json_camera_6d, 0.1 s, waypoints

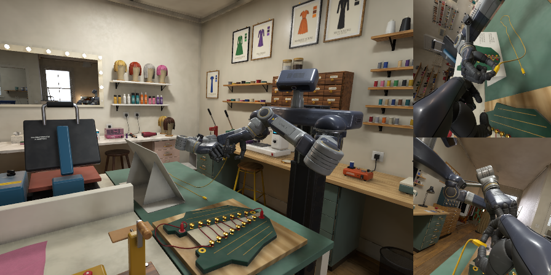R 87 106 1077, 70 72 -4, 52 -54 -67, 0, tips 17 37 106, 19 57 108, 7 45 62, -10 43 56, -22 41 51. L 107 95 994, -27 94 -20, 88 15 -46, 11, tips 17 -28 106, 17 -65 108, 7 -43 74, -10 -41 66, -21 -39 60. Base. Camera 1380, 3 -99 -17
{"right": {"position": [0.087, 0.106, 1.077], "rotation": [0.497, -0.448, 0.743, 0.516, -0.537, -0.668], "gripper": 0.000, "thumb": [0.017, 0.037, 0.106], "index": [0.019, 0.057, 0.108], "middle": [0.007, 0.045, 0.062], "ring": [-0.010, 0.043, 0.056], "little": [-0.022, 0.041, 0.051]}, "left": {"position": [0.107, 0.095, 0.994], "rotation": [0.400, 0.297, 0.867, 0.876, 0.153, -0.457], "gripper": 0.011, "thumb": [0.017, -0.028, 0.106], "index": [0.017, -0.065, 0.108], "middle": [0.007, -0.043, 0.074], "ring": [-0.010, -0.041, 0.066], "little": [-0.021, -0.039, 0.060]}, "base": [0.000, 0.000, 0.000]}

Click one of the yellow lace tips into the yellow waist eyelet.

{"right": {"position": [0.093, 0.101, 1.068], "rotation": [0.518, -0.604, 0.606, 0.269, -0.558, -0.785], "gripper": 0.000, "thumb": [0.020, 0.058, 0.093], "index": [0.023, 0.037, 0.093], "middle": [0.007, 0.044, 0.063], "ring": [-0.010, 0.043, 0.056], "little": [-0.021, 0.041, 0.052]}, "left": {"position": [0.095, 0.098, 1.019], "rotation": [0.418, 0.338, 0.843, 0.864, 0.138, -0.484], "gripper": 0.011, "thumb": [0.017, -0.029, 0.105], "index": [0.017, -0.065, 0.108], "middle": [0.007, -0.043, 0.074], "ring": [-0.010, -0.041, 0.066], "little": [-0.021, -0.039, 0.060]}, "base": [0.000, 0.000, -0.001]}
